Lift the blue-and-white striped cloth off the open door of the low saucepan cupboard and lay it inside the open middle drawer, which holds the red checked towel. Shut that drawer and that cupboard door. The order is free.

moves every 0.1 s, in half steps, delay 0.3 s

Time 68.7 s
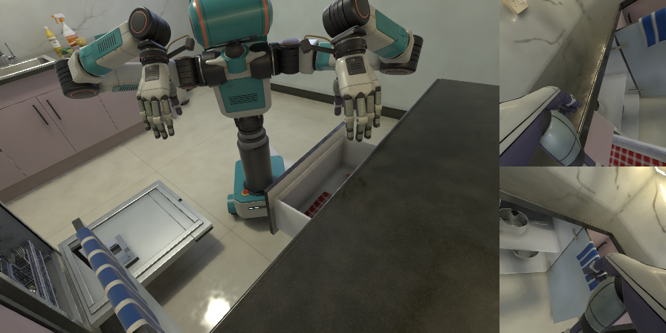C538 R442566391500600500499500400093t515490622i521603619m504605623r487605619l472601598e365543436 L543573373500600500500500600093t515510622i521397619m504395623r487394619l472398598e603564441

hold
R494502485500504500500t500504500i500497501m500496500r500496500l500498501
R485508460500512500500t500507500i500494502m500493500r500493500l500495503
R475514438500518500500t500510500i500491503m500490500r500490500l500493504
R467518420500522500500t500510500i500490503m500489500r500490500l500493503
R464518410498526501500t500511500i500490502m500489500r500490500l501493503
R464520408498528501500t500511500i500489501m500489500r500490500l501493503
R464520408498528501500t500510500i500489501m500489500r500489500l500494502 L501498502
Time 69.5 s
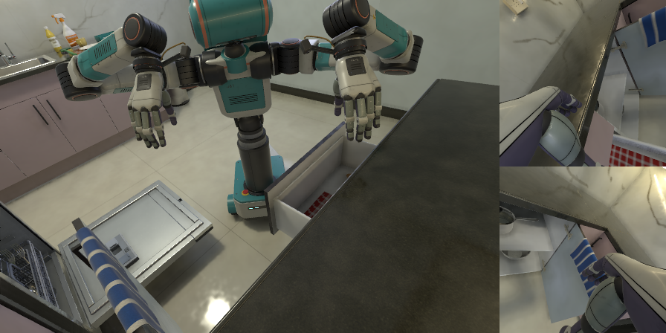C538 R438568380500600500489501401082t515499622i521596621m504596623r488596620l472595602e366545434 L543573373500600500500500600093t515510622i521397619m504395623r487394619l472398598e603565441

R462520407498526501500t500507500i500495500m500495500r500490500l500493502e526504472
R462520407498526501500t500506500i500496500m500495500r500496500l500492502e528498473
R464518408497528499500t500504500m500496500r500497500e534502467
R464520408497528499500t500499500i500497500l500500501
R463522406498526501500t500500499l500499500
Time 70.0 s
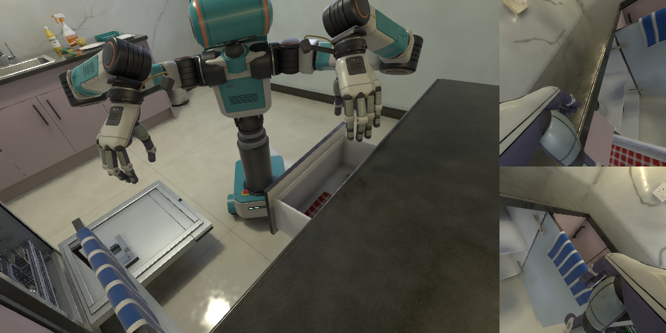C538 R427574354500600501464501407053t515513622i521582623m504582623r488580620l472585606e372548427 L544573373500600500500500600093t515510622i521397619m504395623r487394619l472398598e603564441

R464518408498526501500t500498500i499500500
R465516409498526501500t501511498i500494499m500496499
R467522416497524502500t500501500i500499500m500500499
R469530424497524502500t500504500i500498500m500499500
R478538444497518499500t499497501i500502501m500502501
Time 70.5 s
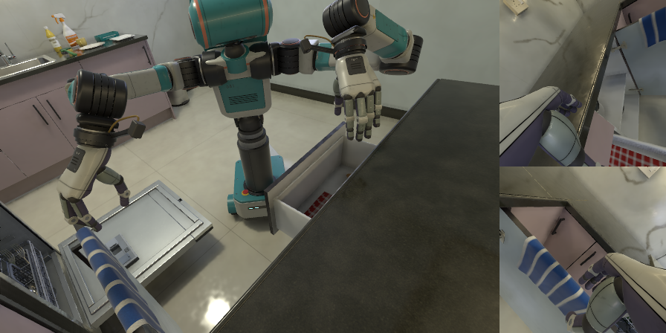C538 R417579328500600501441501419048t515515622i521579623m504578623r488579620l472580606e384549416 L544573373500600500500500600093t515510622i521397619m504395623r487394619l472398598e603565441

R490544469497508499500i500502500
R496532489m500501500
hold
Rt500499500
hold
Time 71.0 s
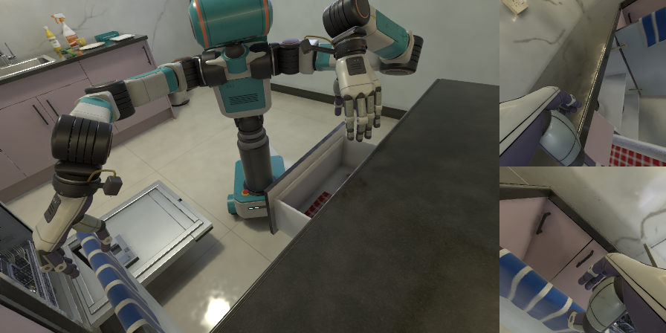C538 R411590313500600500430500429045t515518622i521578623m504578623r488579620l472580606e399553408 L544573373500600500500500600093t515510622i521397619m504395623r487394619l472398598e603565441

R500500500
hold
R500504500t500502500i500498500m500498500r500497500l500490501
R500524500t500505500i500495500m500495500r500495500l500487501
R497544499t500505500i500495500r500494500l500488501
R496554497t500505500i500495500m500495500r500494500l501493500
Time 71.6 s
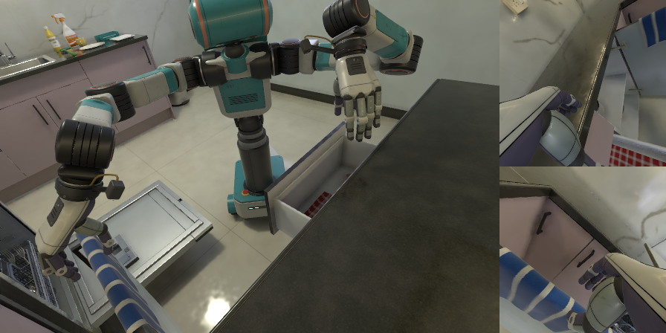C538 R411590312500600499430500429046t515517622i521578623m504578623r488579620l472580606e399554408 L544573373500600500500500600093t515510622i521397619m504395623r487394619l472398598e603565441

R496554497t500504500i500495500m500495500r500494500l501495500
R497550499t500504500i500495500m500495500r500494500l500496500
R497542499t500505500i500495500m500495500r500494500l500496500
R498524501t500506500i500495500m500495500r500494500l500496500
Rt500506500i500495500m500495500r500494500l500496500
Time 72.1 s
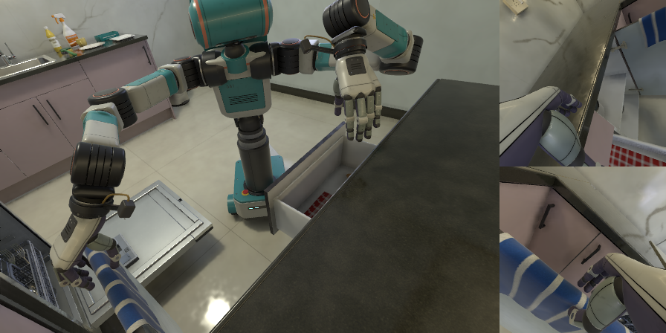C538 R411602312500600500430500429033t515523622i521571623m504571623r488570620l473565608e398559407 L544573373500600500500500600093t515510622i521397619m504395623r487394619l472398598e603565441

Rt500506499i500495499m500495500r500494500l500496500
Rt500507499i500495499m500495500r500494500l500495499
Rt500503499i500496499m500495500r500493499l500497500
Ri500499500m500495500r500492499l501499500
Rm500495500r500492499l501500500
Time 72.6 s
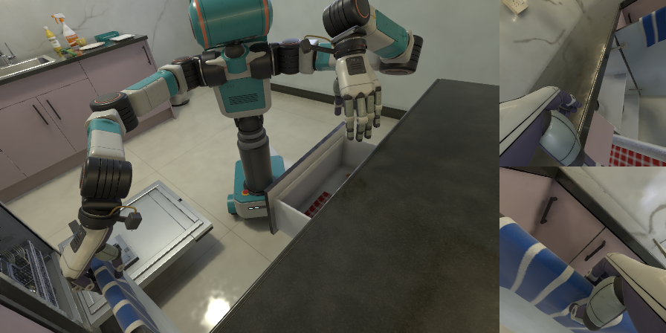C538 R411608312500600499430500429020t515528623i521563623m504563623r488561620l472560608e397562407 L544573373500600500500500600093t515510622i521397619m504395623r487394619l472398598e603565441

Rm500494500r500497499
Ri500499500m500494499
R500498500m500493499
R500490500m500497499
R500480500i500497499m500497498
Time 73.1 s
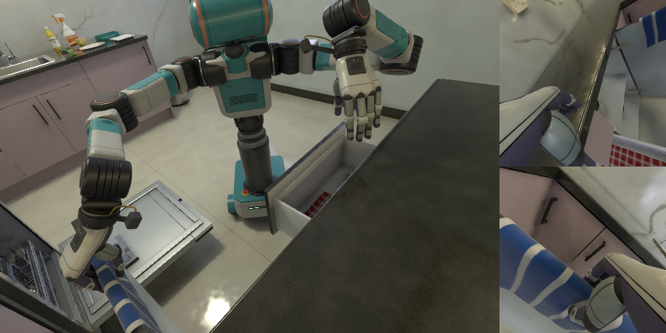C538 R411608312500600499430500429020t515524623i521561622m504557624r487557621l473559608e397562407 L544573373500600500500500600093t515510622i521397619m504395623r487394619l472398598e603565441

R500472500i500496499
R499470503i500498500
R499470503i500502501
R500472500i500501500
R500476500i500497499
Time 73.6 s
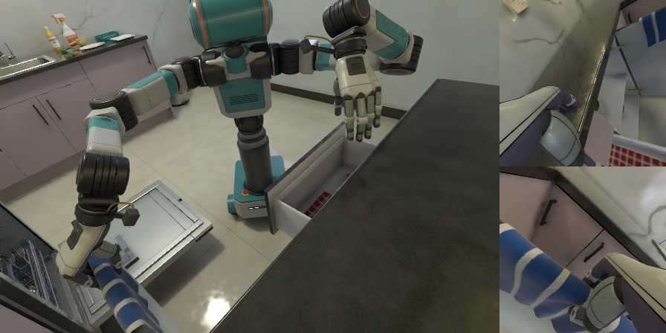C538 R411604311500600499430500429018t515524623i521558622m503557624r487557620l473559608e398560407 L544573373500600500500500600093t515510622i521397619m504395623r487394619l472398598e603565441

R500480500i500497500
Ri500502501
R501494502i500502501
Ri500499500
Ri500496499
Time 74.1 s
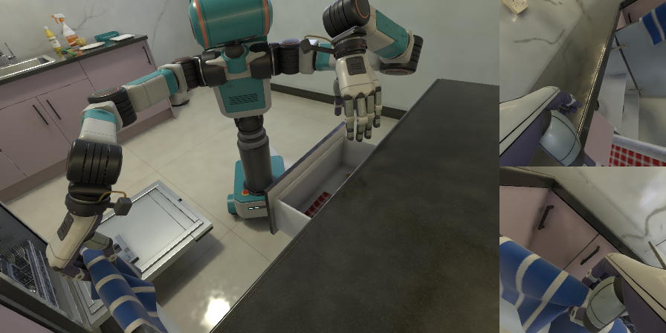C538 R411598312500600499430500429018t515524623i521557622m503557624r487556620l473559608e398558407 L544573373500600500500500600093t515510622i521397619m504395623r487394619l472398598e603565441

Ri500496499
Ri500496499
hold
Ri500496499
R500496500i500495499
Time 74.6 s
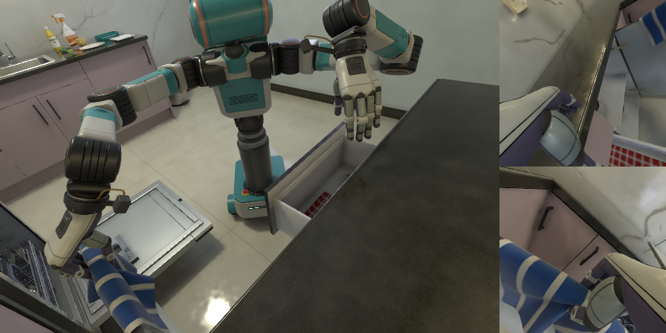C538 R411597312500600499430500429016t515526623i521556621m503557624r487555620l473559608e398557407 L544573373500600500500500600093t515510622i521397619m504395623r487394619l472398598e603565441

R500492500
Ri500495498
Rt500506499i500499500r501499500l500499500
Rt500507499i500499500m500498500
hold
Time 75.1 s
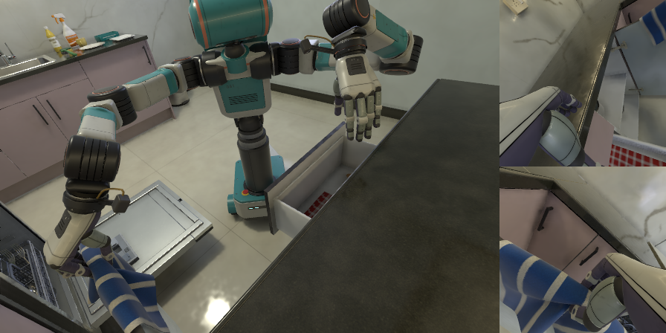C538 R411597312500600500430500429010t515528622i521552620m504555623r487555620l473559608e398557407 L544573373500600500500500600093t515510622i521397619m504395623r487394619l472398598e603565441

Rt500506499i500498500m500498500r500499499l500499500
Rt500505499i500498499m500497499
Rt501505499
Ri500498499m501497499r500501500
Rt501505499
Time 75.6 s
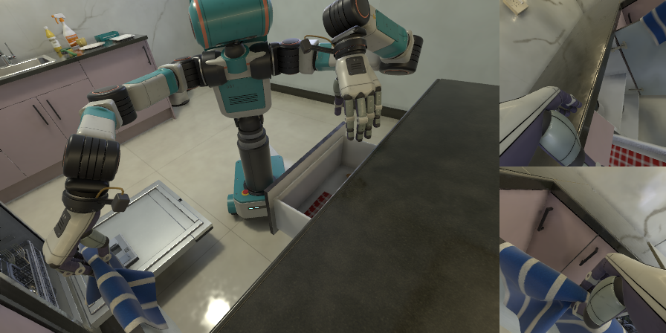C538 R411596312500600499430500429003t515534622i521550619m504553623r488554619l473558608e399557407 L544573373500600500500500600093t515510622i521397619m504395623r487394619l472398598e603565441

hold
Rt501507498i499497499m500498500
Rt501514495i499493498m500496499
Rt502521491i498489495m500494497r500499499l500499500
R500500500t503522490i499488495m500493497
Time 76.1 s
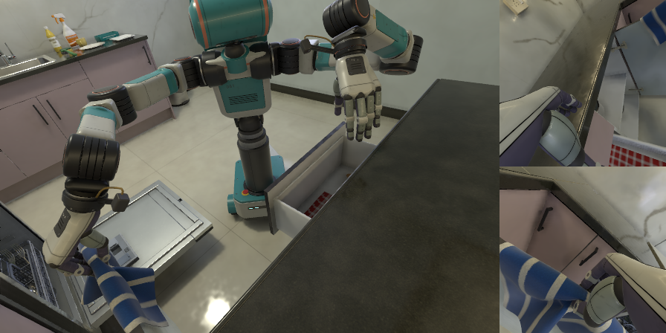C538 R411596312500600499430500429000t515535622i522549619m504551623r488555619l473557608e399557407 L544573373500600500500500600093t515510622i521397619m504395623r487394619l472398598e603565441

R498496501t503523490
R499486503
R501472502r500501500l500499500
R500454500
R500438500
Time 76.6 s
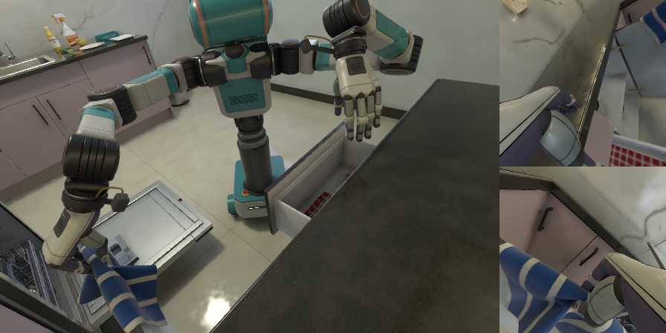C538 R411596312500600500430500429000t514536622i518550619m503550623r488554618l473556607e399557407 L544573373500600500500500600093t515510622i521397619m504395623r487394619l472398598e603565441

R502424503
R506412506
R515408515r500501500
R526412527
R540426542
